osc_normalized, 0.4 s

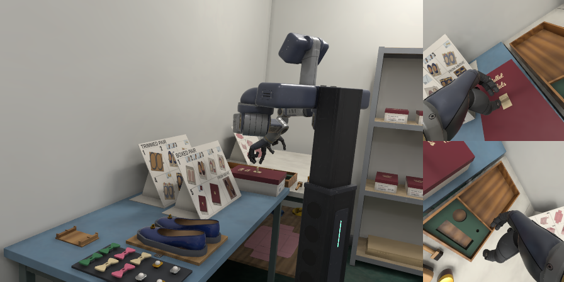R 600 -510 175, -22 -39 -89, 79 46 -39, 58, tips 15 10 124, 24 84 126, 7 83 125, -10 41 66, -22 39 59. L 494 -235 151, 5 -10 -99, -87 -50 1, 16, tips 15 -31 125, 24 -62 125, 6 -62 125, -10 -40 66, -21 -39 59. Base. Camera -836 1096 553, 78 -60 -16, -60 -80 6

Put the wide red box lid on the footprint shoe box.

[0.001, 0.002, 0.001, 0.000, 0.000, 0.000, -0.21, 0.000, 0.000, 0.000, 0.000, 0.000, 0.000, 0.000, 0.000, 0.000, 0.000, 0.000, 0.000, 0.000, 0.000, 0.000, 0.000, 0.419, 0.412, -0.048, -0.078, -0.002, 0.66, 0.000, 0.000, 0.000, 0.000, 0.000, 0.000, 0.000, 0.000, 0.000, 0.000, 0.000, 0.000, 0.000, 0.000, 0.000, 0.000, 0.000, 0.000]
